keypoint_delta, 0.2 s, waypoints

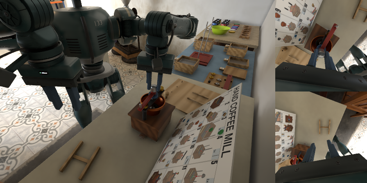R -181 239 255, -1 100 0, -100 -1 9, 40. L 54 297 406, 0 100 0, -95 0 31, 23. Base. Camera 512, -1 62 79, 100 2 0

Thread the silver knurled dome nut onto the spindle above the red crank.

R500500500 L500500500485500505514500496 B500500500
